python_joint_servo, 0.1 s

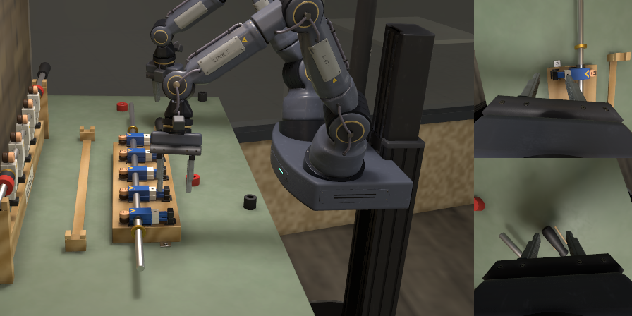R joints -14 35 -40 93 -7 53 106, 462 -370 98, -8 -14 -99, -86 51 0, 52. L joints -8 31 -19 93 -36 54 93, 500 356 127, 5 32 -95, 99 -16 0, 52. Torso joints 538. Base. Camera 638 1759 779, -18 -91 -38, -98 17 6
right.servo_j([-0.249, 0.617, -0.702, 1.628, -0.127, 0.929, 1.851])
right.gripper.move(0.052)
left.servo_j([-0.133, 0.539, -0.327, 1.630, -0.629, 0.938, 1.629])
left.gripper.move(0.052)
torso.move(0.538)
base.move(0.000, 0.000, 0.000)

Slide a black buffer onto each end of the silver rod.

right.servo_j([0.010, 0.500, -0.645, 1.669, 0.042, 0.858, 1.669])
left.servo_j([-0.003, 0.442, -0.216, 1.750, -0.436, 0.901, 1.403])
